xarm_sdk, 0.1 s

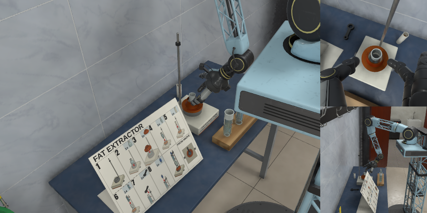R 502 -215 155, 62 11 -78, 20 -98 1, 71, tips 0 -48 176, 30 118 163, 0 46 178, -30 118 163. Camera -6 755 1033, 46 -61 -65, -83 -55 -7
arm.set_servo_cartesian([502.1, -215.0, 155.1, 179.2, -38.8, 11.8])
arm.set_gripper_position(398)
arm.move_thumb(0.0, -48.4, 175.6)
arm.move_index(30.3, 117.9, 163.0)
arm.move_middle(0.0, 46.2, 178.1)
arm.move_ring(-30.3, 117.9, 163.0)

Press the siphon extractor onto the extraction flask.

arm.set_servo_cartesian([467.2, -209.3, 177.3, 179.7, -38.4, 19.1])
arm.set_gripper_position(402)
arm.move_thumb(0.0, -49.2, 176.2)
arm.move_index(30.3, 123.1, 158.6)
arm.move_middle(0.0, 46.5, 178.1)
arm.move_ring(-30.3, 123.1, 158.6)
